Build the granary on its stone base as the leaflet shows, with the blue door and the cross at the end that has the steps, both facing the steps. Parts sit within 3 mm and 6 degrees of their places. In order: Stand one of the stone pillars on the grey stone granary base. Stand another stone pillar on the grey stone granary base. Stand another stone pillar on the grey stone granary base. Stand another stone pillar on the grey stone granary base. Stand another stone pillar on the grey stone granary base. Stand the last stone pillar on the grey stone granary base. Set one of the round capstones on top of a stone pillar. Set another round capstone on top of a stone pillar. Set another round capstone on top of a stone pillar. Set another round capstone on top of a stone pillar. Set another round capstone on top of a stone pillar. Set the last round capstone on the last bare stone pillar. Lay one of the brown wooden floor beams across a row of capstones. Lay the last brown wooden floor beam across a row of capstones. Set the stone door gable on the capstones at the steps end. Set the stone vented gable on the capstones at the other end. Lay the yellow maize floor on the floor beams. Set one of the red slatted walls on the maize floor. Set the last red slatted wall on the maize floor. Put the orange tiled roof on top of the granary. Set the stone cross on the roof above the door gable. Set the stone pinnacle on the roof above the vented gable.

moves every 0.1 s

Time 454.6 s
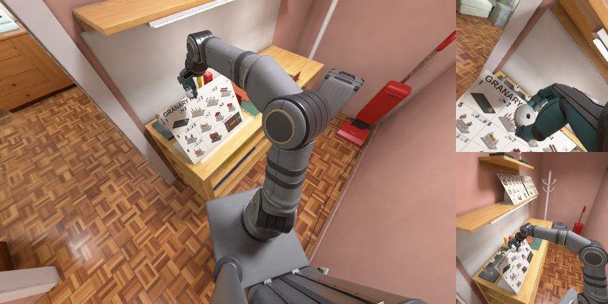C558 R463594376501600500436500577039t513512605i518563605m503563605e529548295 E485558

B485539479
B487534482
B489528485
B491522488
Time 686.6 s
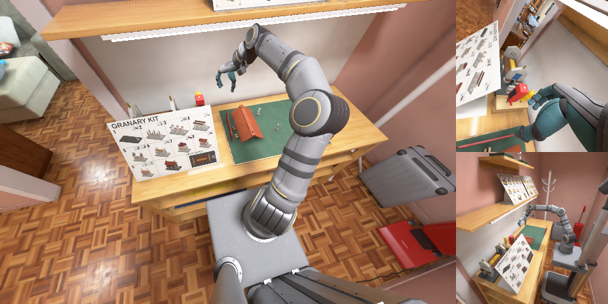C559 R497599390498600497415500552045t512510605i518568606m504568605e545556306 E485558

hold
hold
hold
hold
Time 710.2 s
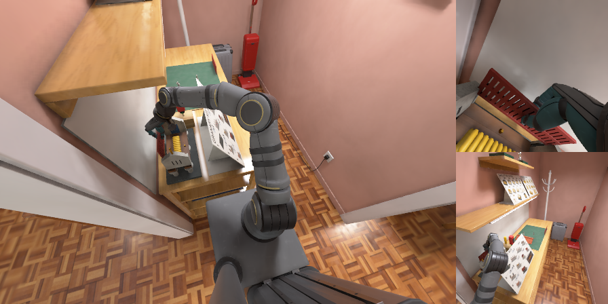C558 R426630348500600499401500489001t513530605i517542605m504545605e518565318 E485558

R502509500499500501500
R501511500
R501513500
R501517500
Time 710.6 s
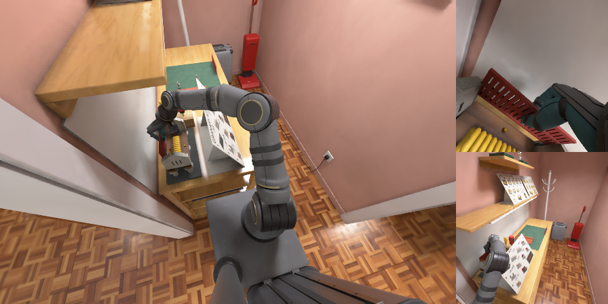C559 R426634348499600498401499489001t513530605i517542605m504545605e518566319 E485558

R501520500
R501523500
R501523500
R501521500
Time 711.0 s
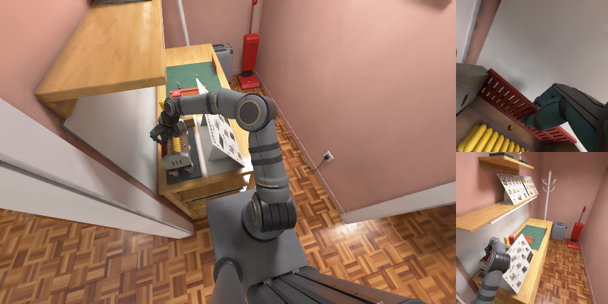C559 R426641348499600498401499489001t513530605i517542605m504545605e518569321 E485558

R501517500
R501511500
hold
hold
hold
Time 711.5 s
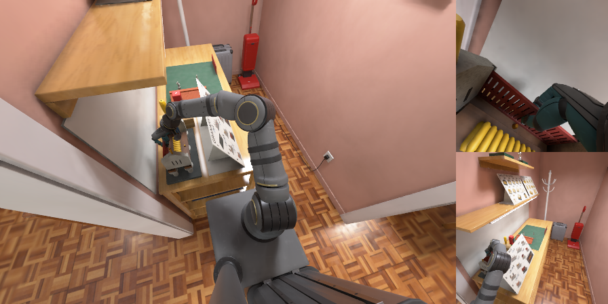C558 R426645348499600498401499489001t512530605i517542605m504545605e517570322 E485558

Rt502508498i500496499m500498499
Rt500499500i500501500m500500501
Rm500501500
R501501501t500499500i500502501m500502500
Rt501499500i500503501m500503500
Rt501498500i500505501m500504500
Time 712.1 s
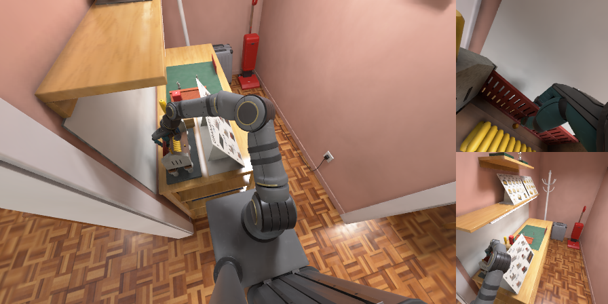C558 R426645348499600498401499489005t512528605i517544606m504547606e517570322 E485558

Rt501492499i500515500m500508500
Rt500494500i500512500
Rt500497500i500511500
Ri500503499
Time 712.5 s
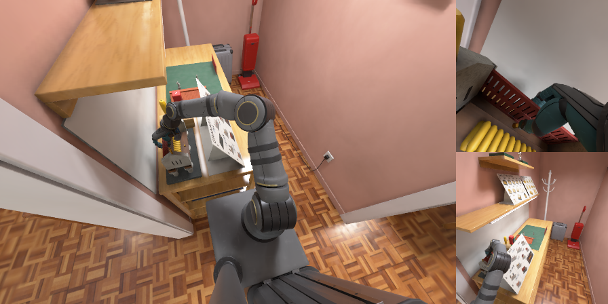C558 R426645348499600498401499489021t513522605i517556606m504554605e517570322 E485558

Rm499501500
hold
R501493500
R501483500i501500500
R502467500
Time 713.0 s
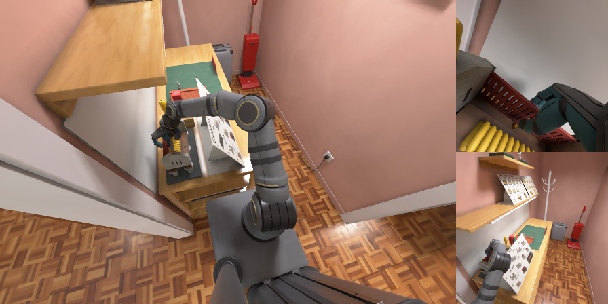C559 R426644348499600498401499489020t513523605i517555606m503555605e517570321 E485558

R504453501
R513445503500502500500
R527443506500504500500e525475481
R542447509500506500500
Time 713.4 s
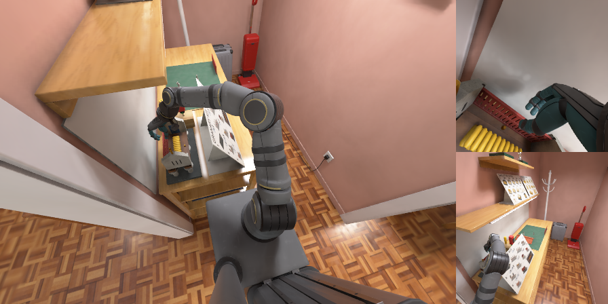C558 R429628349499600498400499491020t513523605i518555606m503555605e521563317 E485558

R553452511500507500500
R559458511500508500500
R563461512500508500500
R564464512499509500500
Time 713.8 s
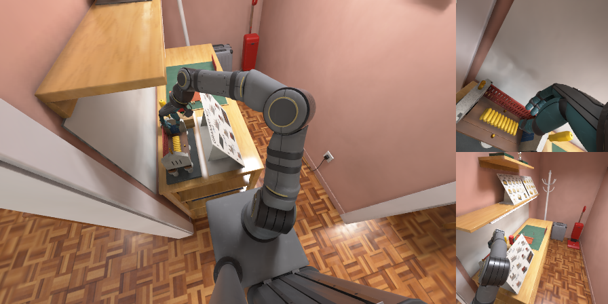C558 R446614352498600499400498499020t513523605i518555606m503555605e533555308 E485558

R565465513499509499500
R566468513499509499500
R567471514500509499500
R569478514500509500500
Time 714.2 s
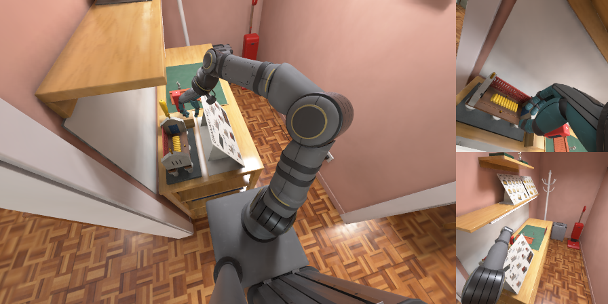C558 R467603357499600499400499509020t513523605i518555606m503555605e541549296 E485558

R571487514499509500500e516494473
R572497515499509500500e517497479
R571506515499508499500e519500485
R566512514500507499500e519502490
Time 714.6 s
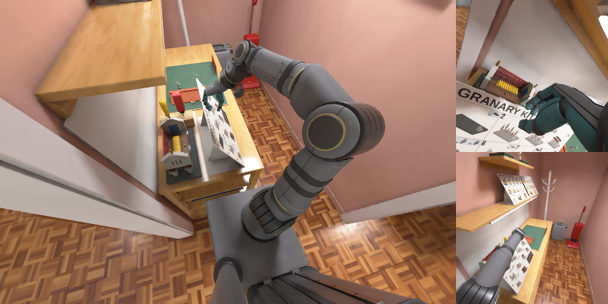C558 R486600361498600499402498518020t513523605i518555606m503555605e546547288 E485558

R557517511500506499500
R543515508
R525510505
hold
